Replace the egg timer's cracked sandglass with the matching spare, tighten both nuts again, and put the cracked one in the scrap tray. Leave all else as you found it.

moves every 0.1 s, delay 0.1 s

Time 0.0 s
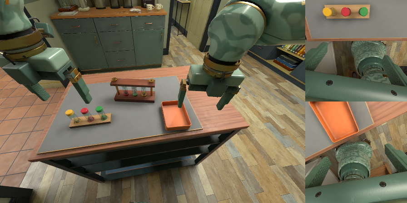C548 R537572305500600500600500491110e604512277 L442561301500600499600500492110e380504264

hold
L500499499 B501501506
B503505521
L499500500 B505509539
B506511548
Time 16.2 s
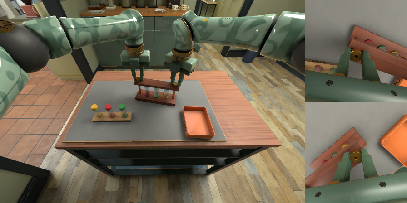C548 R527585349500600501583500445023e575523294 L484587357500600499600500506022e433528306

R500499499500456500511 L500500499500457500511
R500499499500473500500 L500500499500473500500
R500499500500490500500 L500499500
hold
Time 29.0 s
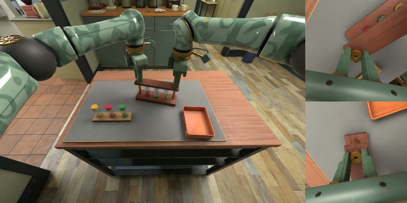C548 R527585348500600501495501400022e576525294 L484587358499600500556500417022e433535307

R500500499500443500500 L499500500500443500500
R500500499500443500500 L499500500500443500500
R499500499500443500500 L499500499500443500500
R499500499500442500500 L499500499501442500500e501484497
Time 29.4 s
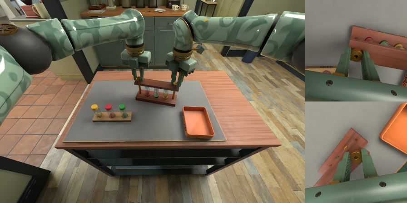C548 R527585349500600501571501429022e575523294 L484587358499600499599501486022e433530307

R500500499500446500500 L500500499500446500500
R500500499500451500500 L500500500500452500500
R500499499500465500500 L500499500500465500500
R499497499500483500500 L499497499501483500500
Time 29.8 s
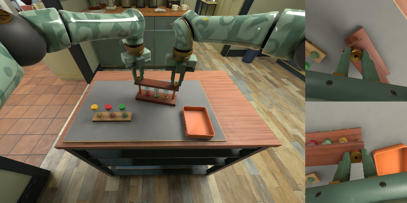C548 R527585348500600501600500496022e575522294 L484587357499600499583501556022e435524306

R499496499 L499496499
hold
hold
R501497499
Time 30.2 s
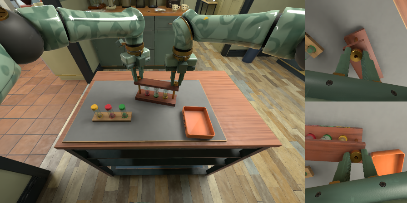C548 R527584348500600501600500504022e575522293 L483587357499600500577501563022e434523305

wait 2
R500498499 L500498499500500500500
R500499499 L500499499
R500501499 L500500499
R500501499500500500512 L500501499500500500511
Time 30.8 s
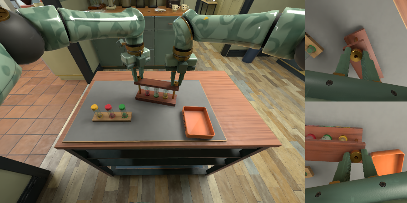C548 R527585348500600501600500504022e575522294 L484587357499600499578501563022e435523305

hold
hold
hold
R500500499500509500500 L500500499500509500500
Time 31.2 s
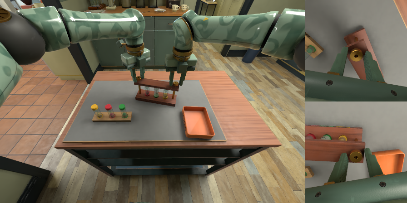C548 R527585349500600501600500504034e575522294 L484587357499600499578501563033e435523305

R500499498500526500500 L500499499500526500500
R499499498500541500500 L499499499500541500500
R499499499500551500500 L499499499500551500500
R499500499500555500500 L500500499500556500500e496510501
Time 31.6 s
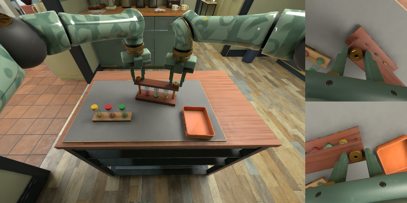C548 R527585348500600501593501462034e575522294 L483587357499600499597501525033e434525306

R500500499500557500500 L501499499500557500500
R500499499500557500500 L500499499500557500500
R500499499500558500500e502506501 L500500499500557500500
R500499500500558500500 L500499500500557500500
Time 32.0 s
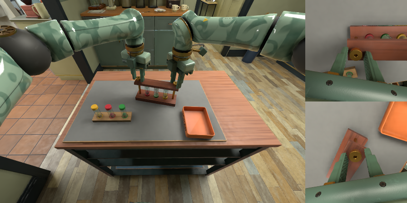C548 R527585348500600501535501407034e575523294 L484587357499600499584500446033e432530307

R500499500500557500500 L500499500500557500500
R500499499500557500500 L500500499500558500500
R500499499501558500500 L499500499501558500500
R500499499501558500500 L500499499501557500500
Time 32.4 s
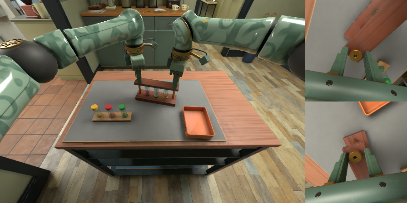C548 R527585348500600501455500411034e576526295 L484587357500600499517499401033e432536307

R500499499500558500500 L500499499500558501500
R500500499500557500500 L501499499500557501500
R500500500500557500500 L501499500500557500500
R500499500500558500500 L500500500500558500500
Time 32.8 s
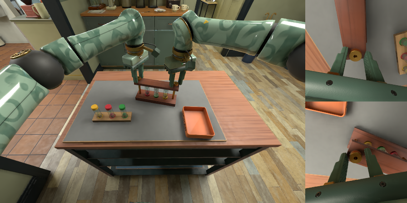C548 R527585348500600501404500474034e576527295 L484587357499600499439499421033e433542308

R499499499500558500500 L500500499500558500500
R500499499500558500500 L500499499501557500500
R500499499500557500500 L500499499501557500500
R500499499500558500500 L500500499500558500500
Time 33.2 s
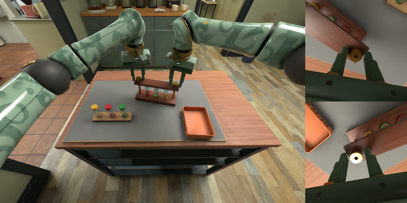C548 R527585348500600501416499554034e577529295 L484587357500600500400500493033e434547308

R500500499500557500500 L500499500500557500500
R500499500500558500500 L500499500500558500500
R500499500500558500500 L500499499500558500500
R500499499500555500500 L500500499501555500500
